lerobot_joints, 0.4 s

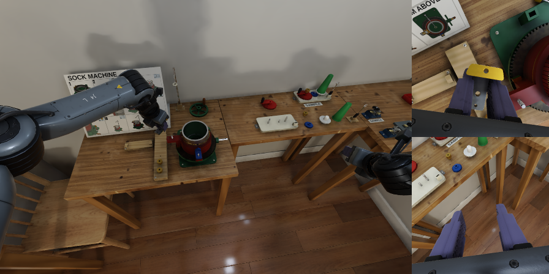R joints 103 72 -105 112 -59 -38 -38, 583 -443 228, 69 -28 -67, -37 -93 0, 45. L joints 103 22 -125 59 -54 17 -68, 706 251 140, 28 -4 -96, -35 -94 -6, 23. Torso joints 599. Base. Camera 234 8 715, 60 6 -80, 11 -99 0
{"right_j1.pos": 103.1, "right_j2.pos": 72.1, "right_j3.pos": -104.8, "right_j4.pos": 111.9, "right_j5.pos": -59.5, "right_j6.pos": -38.3, "right_j7.pos": -37.6, "right_grip.pos": 48, "left_j1.pos": 102.7, "left_j2.pos": 22.4, "left_j3.pos": -125.3, "left_j4.pos": 59.1, "left_j5.pos": -54.3, "left_j6.pos": 16.7, "left_j7.pos": -67.7, "left_grip.pos": 24, "t1.pos": 599.4, "forward.pos": 0.0, "left.pos": 0.0, "turn_left.pos": 0.0}

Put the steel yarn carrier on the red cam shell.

{"right_j1.pos": 103.1, "right_j2.pos": 72.1, "right_j3.pos": -104.8, "right_j4.pos": 111.9, "right_j5.pos": -59.5, "right_j6.pos": -38.3, "right_j7.pos": -37.6, "right_grip.pos": 48, "left_j1.pos": 104.5, "left_j2.pos": 22.6, "left_j3.pos": -127.4, "left_j4.pos": 58.5, "left_j5.pos": -51.2, "left_j6.pos": 24.9, "left_j7.pos": -83.1, "left_grip.pos": 0, "t1.pos": 599.7, "forward.pos": 0.0, "left.pos": 0.3, "turn_left.pos": 0.0}
